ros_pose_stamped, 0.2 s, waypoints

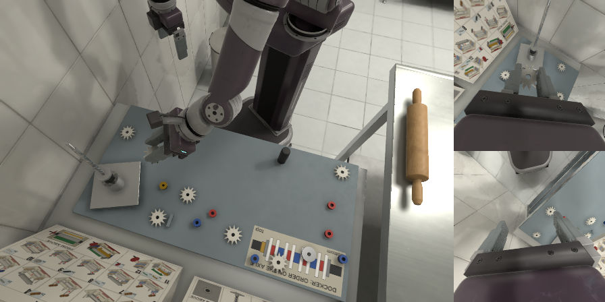R 345 -50 282, 0 0 -100, 0 100 0, 94. L 569 219 288, 65 -37 -67, -50 -87 0, 33. Base. Camera 593 533 849, -26 -33 -91, -80 61 1
right_pose: {position: {x: 0.3445, y: -0.0504, z: 0.2824}, orientation: {x: 0.000, y: -1.000, z: 0.001, w: 0.001}}
right_gripper: {position: 0.0940}
left_pose: {position: {x: 0.5686, y: 0.2185, z: 0.2881}, orientation: {x: 0.882, y: -0.236, z: 0.394, w: 0.105}}
left_gripper: {position: 0.0333}
base: {forward: 0.0000, left: 0.0000, turn_left: 0.000}

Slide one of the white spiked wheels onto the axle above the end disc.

right_pose: {position: {x: 0.3444, y: -0.0504, z: 0.2824}, orientation: {x: 0.000, y: -1.000, z: 0.001, w: 0.001}}
left_pose: {position: {x: 0.6032, y: 0.1889, z: 0.3191}, orientation: {x: 0.881, y: -0.241, z: 0.393, w: 0.107}}
left_gripper: {position: 0.0313}
base: {forward: 0.0001, left: 0.0000, turn_left: 0.000}
